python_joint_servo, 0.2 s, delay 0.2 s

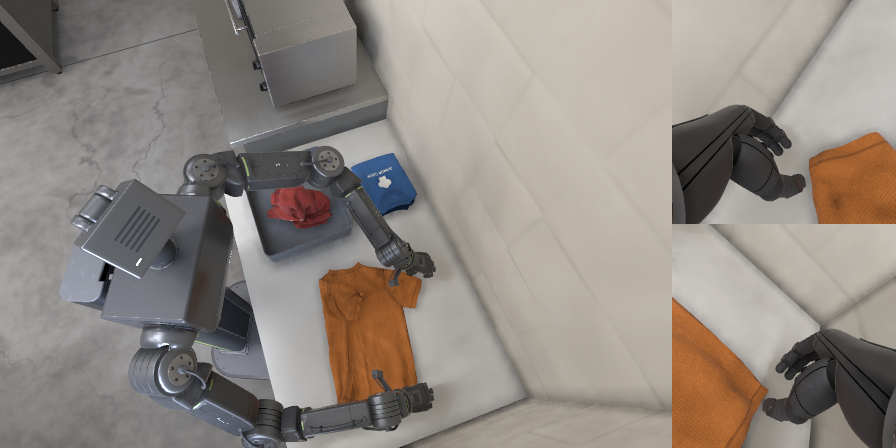R joints 27 23 -17 83 30 -66 -4, 604 -228 75, 1 0 -100, 96 29 1, 31, tips 12 17 105, 18 61 106, 3 61 105, -10 62 102, -23 63 92. L joints 68 26 -93 75 37 -54 70, 629 107 73, 0 0 -100, -100 -1 0, 32, tips 13 -17 104, 18 -62 105, 3 -62 105, -10 -62 103, -23 -64 92. Torso joints 794. Base. Camera 448 -218 1208, -7 39 -92, 100 5 -5
right.servo_j([0.473, 0.394, -0.301, 1.444, 0.528, -1.145, -0.064])
right.gripper.move(0.031)
right.move_thumb(0.012, 0.017, 0.105)
right.move_index(0.018, 0.061, 0.106)
right.move_middle(0.003, 0.061, 0.105)
right.move_ring(-0.010, 0.062, 0.102)
right.move_little(-0.023, 0.063, 0.092)
left.servo_j([1.188, 0.451, -1.627, 1.307, 0.650, -0.951, 1.215])
left.gripper.move(0.032)
left.move_thumb(0.013, -0.017, 0.104)
left.move_index(0.018, -0.062, 0.105)
left.move_middle(0.003, -0.062, 0.105)
left.move_ring(-0.010, -0.062, 0.103)
left.move_little(-0.023, -0.064, 0.092)
torso.move(0.794)
base.move(0.000, 0.000, 0.000)

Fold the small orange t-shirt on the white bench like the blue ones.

right.servo_j([0.477, 0.353, -0.314, 1.307, 0.498, -1.031, -0.080])
right.move_thumb(0.013, 0.017, 0.105)
right.move_middle(0.003, 0.062, 0.105)
right.move_little(-0.023, 0.064, 0.092)
left.servo_j([1.124, 0.368, -1.623, 1.156, 0.597, -0.918, 1.271])
left.move_thumb(0.013, -0.016, 0.105)
left.move_middle(0.003, -0.061, 0.105)
left.move_ring(-0.011, -0.063, 0.103)
left.move_little(-0.023, -0.064, 0.091)
